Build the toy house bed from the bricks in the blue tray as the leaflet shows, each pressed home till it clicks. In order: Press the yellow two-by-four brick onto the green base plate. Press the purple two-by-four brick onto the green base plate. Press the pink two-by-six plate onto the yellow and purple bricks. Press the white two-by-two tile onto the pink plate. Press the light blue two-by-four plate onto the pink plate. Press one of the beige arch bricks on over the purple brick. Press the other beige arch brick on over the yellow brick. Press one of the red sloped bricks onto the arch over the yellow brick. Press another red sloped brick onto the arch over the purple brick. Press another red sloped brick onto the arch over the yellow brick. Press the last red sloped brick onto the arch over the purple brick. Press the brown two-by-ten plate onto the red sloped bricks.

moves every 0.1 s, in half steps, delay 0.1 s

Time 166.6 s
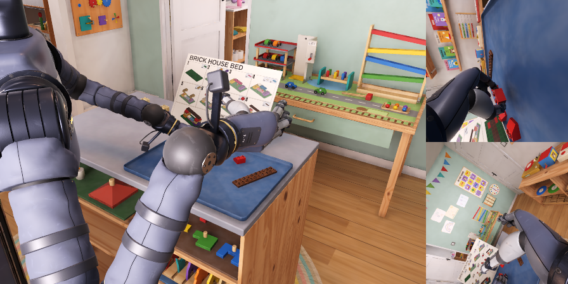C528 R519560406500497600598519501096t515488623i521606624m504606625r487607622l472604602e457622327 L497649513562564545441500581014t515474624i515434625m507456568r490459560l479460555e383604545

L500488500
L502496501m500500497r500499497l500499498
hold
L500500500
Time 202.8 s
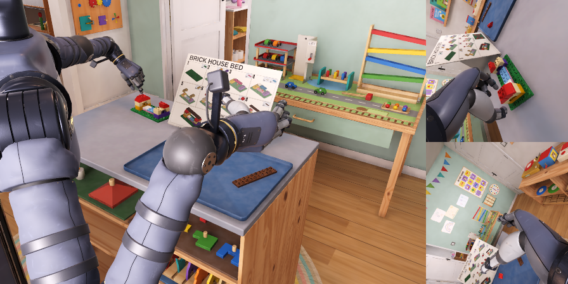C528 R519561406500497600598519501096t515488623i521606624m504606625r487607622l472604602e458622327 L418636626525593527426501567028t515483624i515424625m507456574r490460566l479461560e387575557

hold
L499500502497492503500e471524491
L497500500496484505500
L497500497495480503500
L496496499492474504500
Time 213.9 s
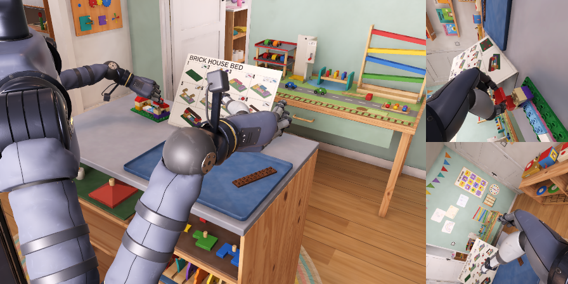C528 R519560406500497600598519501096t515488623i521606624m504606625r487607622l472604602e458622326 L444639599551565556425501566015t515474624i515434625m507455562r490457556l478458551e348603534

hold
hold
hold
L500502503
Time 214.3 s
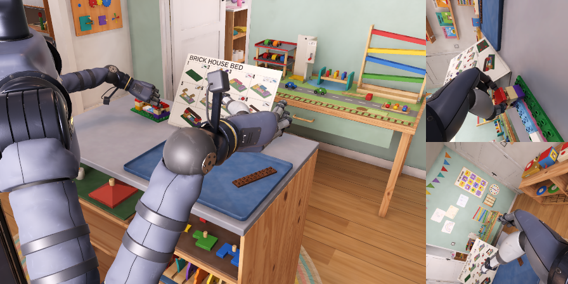C528 R519560406500497600598519501096t515488623i521606624m504606625r487607622l472604602e458622326 L443642600552565556426500568015t515474624i515434625m507455562r490457556l478458551e349604534

L502502507
L502502504
hold
L500502500
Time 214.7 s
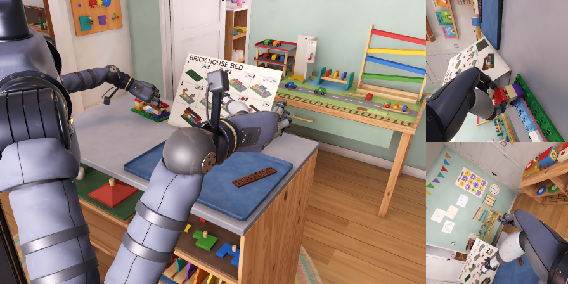C528 R519560406500497600598519501096t515488623i521606624m504606625r487607622l472604602e458622327 L443643601551565556426500568015t515474624i515434625m507455562r490457556l478458551e350604534

L500504500501502498500
L500506500
L500508500500500500500
hold
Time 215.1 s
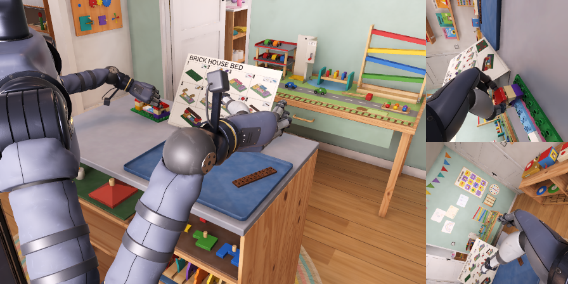C528 R519560406500497600598519501096t515488623i521606624m504606625r487607622l472604602e458622327 L444643601552564556427500568015t515474624i515434625m507455562r490457556l478458551e350605534

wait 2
L500500500
L500498500
L498496499
L497494500
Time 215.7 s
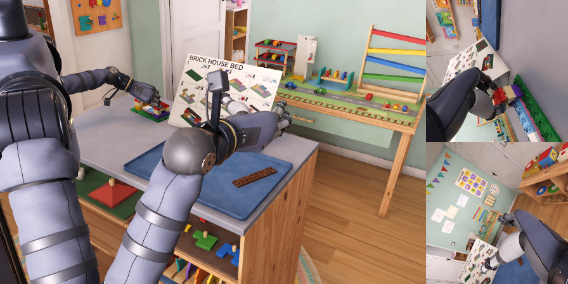C528 R519561406500497600598519501096t515488623i521606624m504606625r487607622l472604602e458622327 L444644601552565556427500568015t515474624i515434625m507455562r490457556l478458551e351605534

L499496502
L500502500
L501506498
L500506500
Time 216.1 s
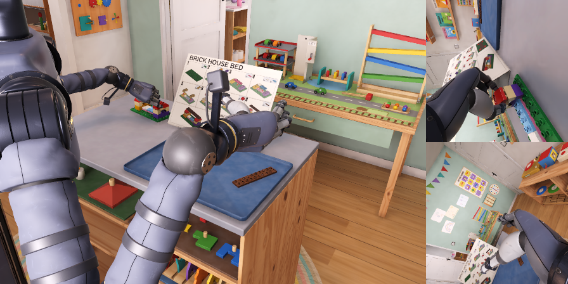C528 R519560406500497600598519501096t515488623i521606624m504606625r487607622l472604602e458622327 L443643601552565556427500568015t515474624i515434625m507455562r490457556l478458551e350605534

hold
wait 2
L500500500
L500498500
L500496500
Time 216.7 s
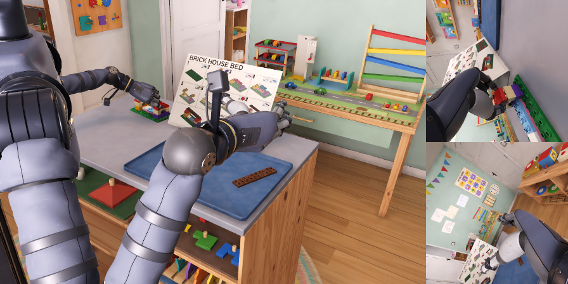C528 R519560406500497600598519501096t515488623i521606624m504606625r487607622l472604602e458622327 L443644601552565556427500568015t515474624i515434625m507455562r490457556l478458551e350605534

L497494500500502500500
L497496500
L500502500
L501506498
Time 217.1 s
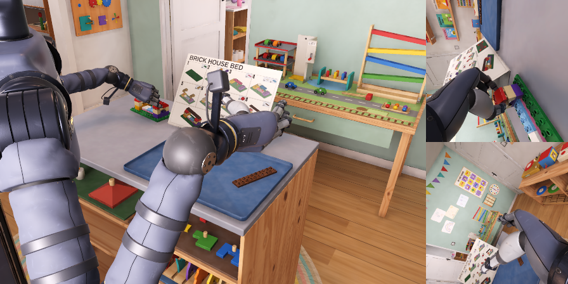C528 R519560406500497600598519501096t515488623i521606624m504606625r487607622l472604602e458622327 L443643601552565555427500569015t515474624i515434625m507455562r490457556l478458551e350605534

L500504500
L500504503
hold
hold
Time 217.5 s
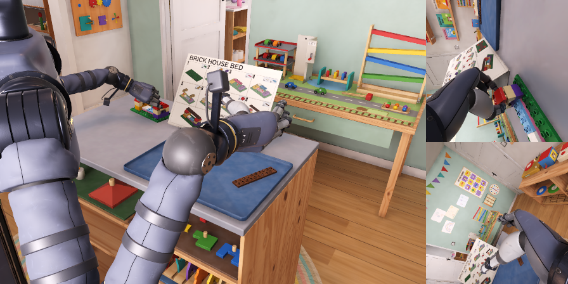C528 R519560406500497600598519501096t515488623i521606624m504606625r487607622l472604602e458622327 L443644601553565555427500569015t515474624i515434625m507455562r490457556l478458551e351605534

L497504500
hold
L500502497
L501502496
L503502497
L503502500
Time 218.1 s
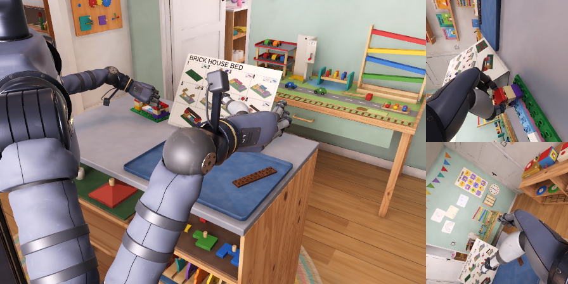C528 R519560406500497600598519501096t515488623i521606624m504606625r487607622l472604602e458622327 L443644600553565555427500569015t515474624i515434625m507455562r490457556l478458551e350605534

L503502503
hold
L499504502
hold
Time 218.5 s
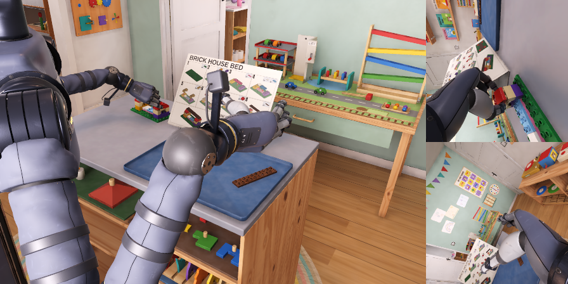C528 R519560406500497600598519501096t515488623i521606624m504606625r487607622l472604602e458622327 L443644600553565555427500569015t515474624i515433625m507455562r490457556l478458551e351605534

hold
L499510502e500496503
L499518502
L499524502
L500526503
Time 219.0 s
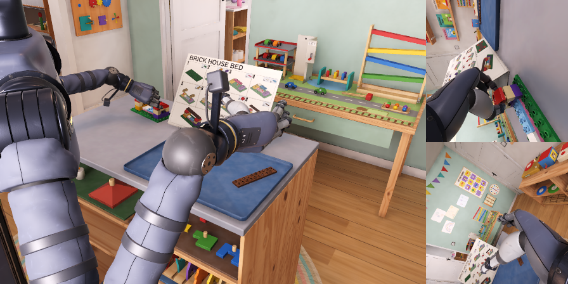C528 R519560406500497600598519501096t515488623i521606624m504606625r487607622l472604602e457622327 L443645600553564556427500569015t514474624i515433625m507455562r490457556l478458551e351605534

L499524502
Lt505477493
L500516503
L500510503
